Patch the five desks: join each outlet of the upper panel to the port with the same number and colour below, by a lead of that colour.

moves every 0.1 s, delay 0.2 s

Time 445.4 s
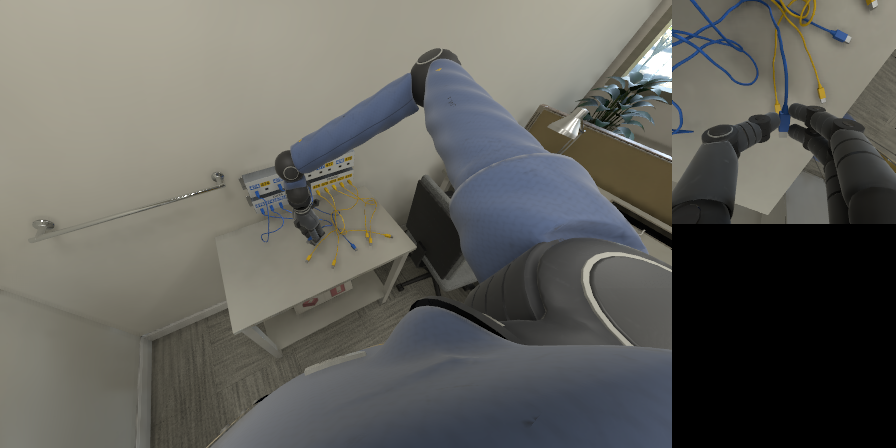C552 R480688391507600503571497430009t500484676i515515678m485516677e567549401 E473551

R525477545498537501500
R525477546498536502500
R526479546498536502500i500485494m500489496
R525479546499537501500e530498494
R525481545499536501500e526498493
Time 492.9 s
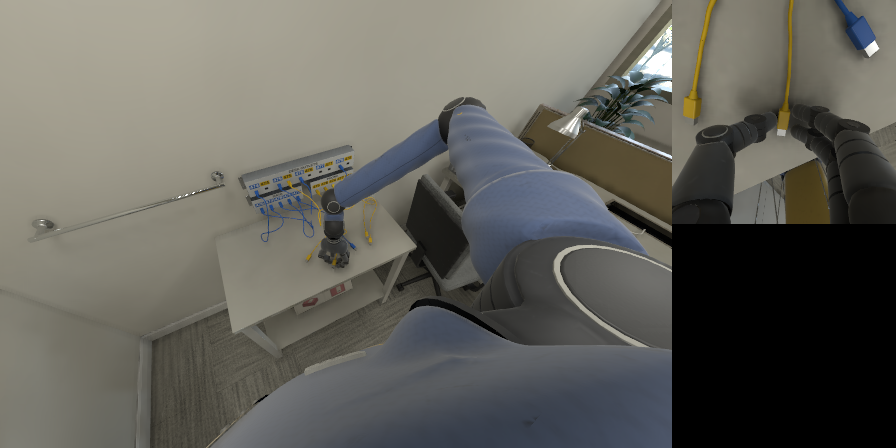C551 R503724378500600500599500485017t500479676i515519678m485520678e588573396 E473551

R500493500t500497501
R500495500t500501500i500501500m500501500
R500499499i500499499m500499499e498499500
R499502499
R499504499i500499500
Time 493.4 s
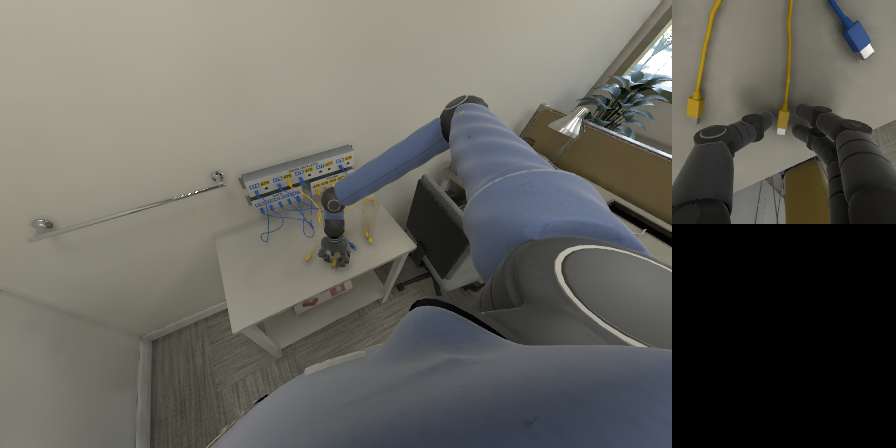C552 R503723378500600500599500485023t500476677i515522678m485522678e588572396 E473551

R500505499
hold
hold
R501502499t500505500i500495500m500496500
hold
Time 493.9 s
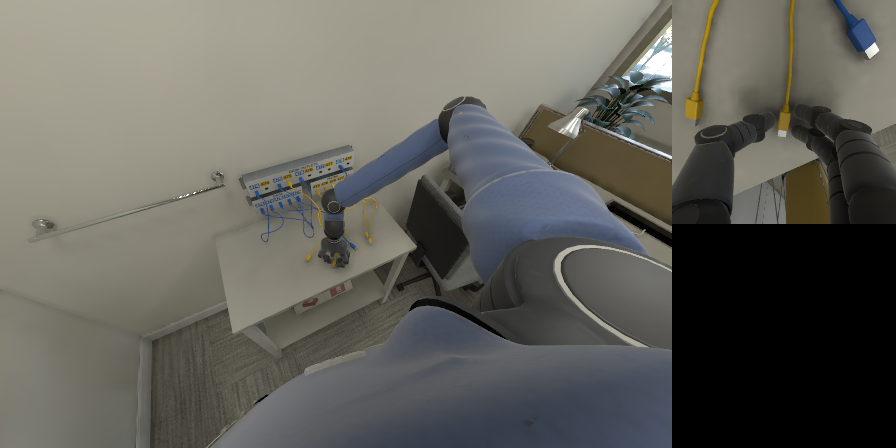C552 R503725378500600500599500485021t500477677i515522678m485521678e588573396 E473551

hold
Rt500505500i500495500m500496500
Rt500505500m500496500
Rt500502500i500499500m500496500
Rt500502499i500499500m500499500
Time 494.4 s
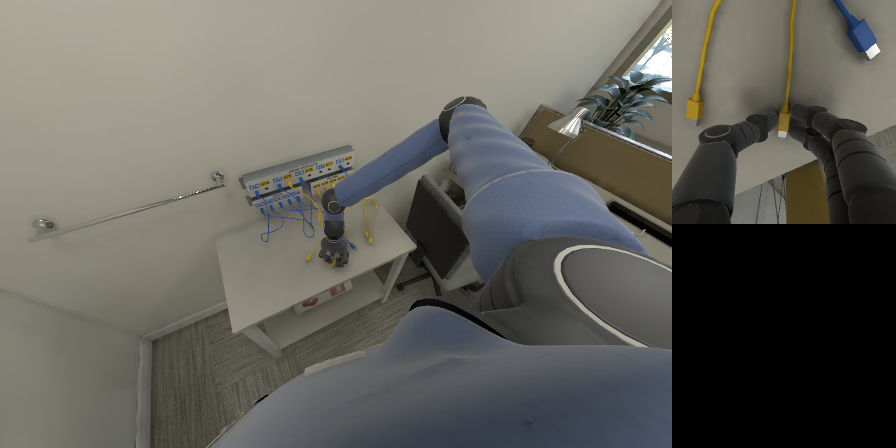C552 R502724379499600500599501485012t500482677i515516678m485516678e588573396 E473551

Rt500505498i500496499m500498499
Rt500509497i500494498m500496498
Rt500510497i500494498m500495498
Ri500494498m500494498
Rt500509497i500493498
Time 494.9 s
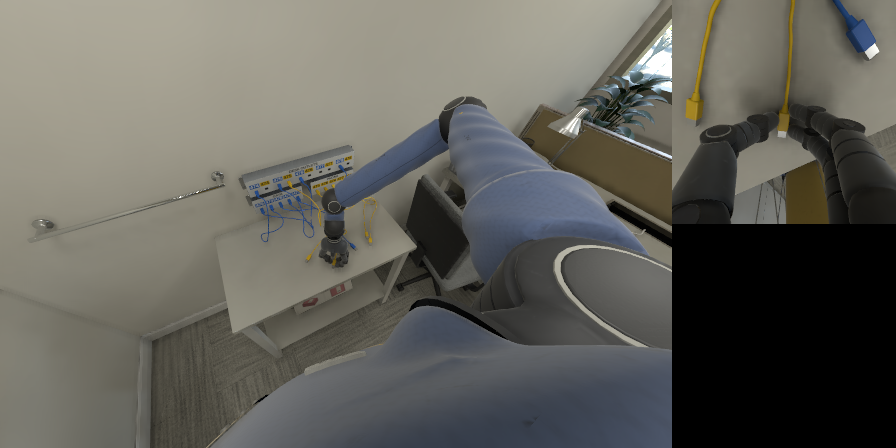C552 R503725379500600500599500485010t500483676i515515678m485515678e588573396 E473551

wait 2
R501497498t500513494i500490496m500491496
R501491498t500517493i500487495m500488495
R500487499t500514494i500488496m500490496
R499486499t500509497i500493498m500493498
R499491498
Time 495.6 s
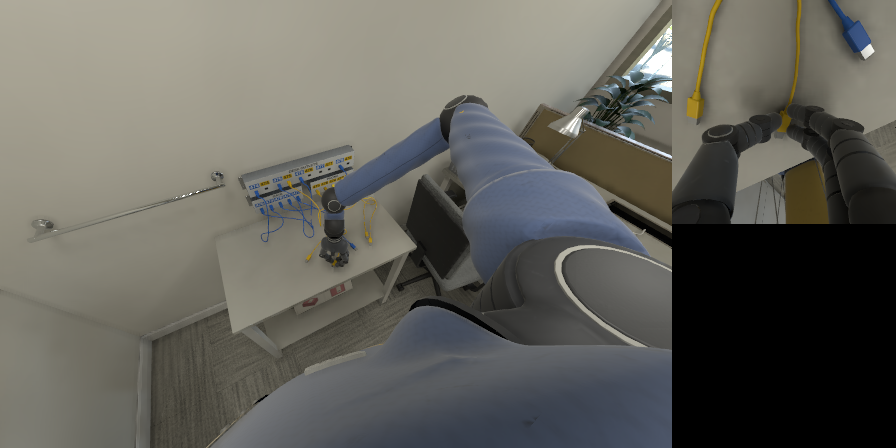C552 R503722378500600500599500485000t500492673i515509676m485512677e589571395 E473551

Rm500496499
R500498499t500504498i500498499
Rm500495498
Rt500505498i500497499
hold
